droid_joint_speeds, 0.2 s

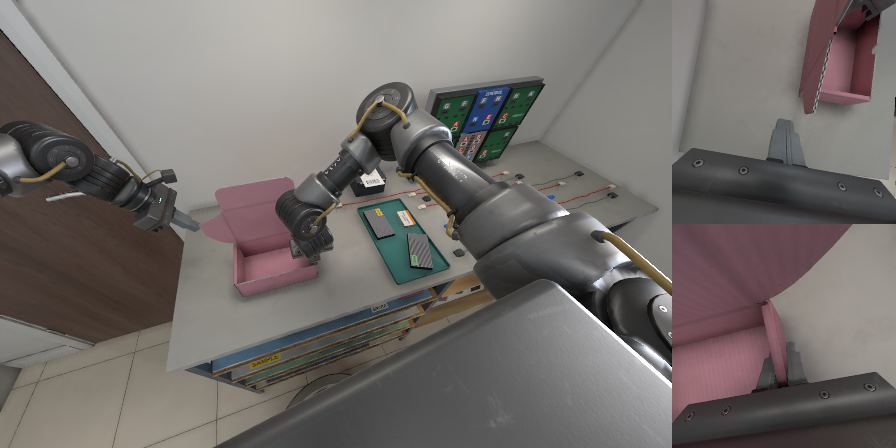R joints 96 6 -125 112 -66 -32 23, 514 -111 27, 46 -6 -89, -13 -99 0, 10. L joints 96 28 -101 74 -64 25 41, 626 170 149, 0 -43 -90, -99 15 -7, 0. Torso joints 753. Base. Camera 120 -29 606, 60 -26 -76, -39 -92 0

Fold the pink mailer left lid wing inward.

[0.00, -0.01, 0.00, 0.00, -0.01, 0.00, 0.01, 0.92, -0.13, -0.09, 0.17, -0.05, -0.04, 0.26, 0.22, 0.64, 0.001, 0.000, 0.000, 0.00]
